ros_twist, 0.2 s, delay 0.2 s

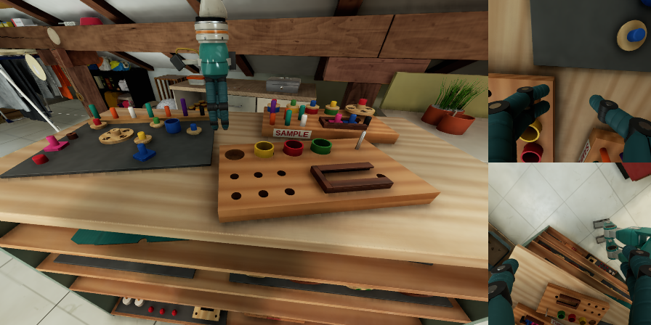R 360 -295 335, 0 1 -100, -98 21 1, 126, tips 0 -75 146, 12 74 147, -12 74 147. L 399 382 90, 0 -1 -100, 62 79 -1, 50, tips 0 34 145, 12 -33 147, -12 -33 147. Base. Head 46 36. Camera 169 63 239, 56 58 -59, 72 -70 0

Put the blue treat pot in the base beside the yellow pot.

right_twist: {linear: {x: 0.000, y: 0.000, z: 0.000}, angular: {x: 0.00, y: 0.00, z: 0.00}}
right_gripper: {position: 0.126}
right_thumb: {thumb_x: 0.000, thumb_y: 0.000, thumb_z: 0.000}
right_index: {index_x: 0.000, index_y: 0.000, index_z: 0.000}
right_middle: {middle_x: 0.000, middle_y: 0.000, middle_z: 0.000}
left_twist: {linear: {x: -0.056, y: 0.221, z: 0.007}, angular: {x: 0.02, y: 0.03, z: 0.00}}
left_gripper: {position: 0.050}
left_thumb: {thumb_x: 0.000, thumb_y: 0.000, thumb_z: 0.000}
left_index: {index_x: 0.000, index_y: 0.000, index_z: 0.000}
left_middle: {middle_x: 0.000, middle_y: 0.000, middle_z: 0.000}
cmd_vel: {linear: {x: 0.000, y: 0.000}, angular: {z: 0.00}}
head: {pan: 0.00, tilt: 0.00}
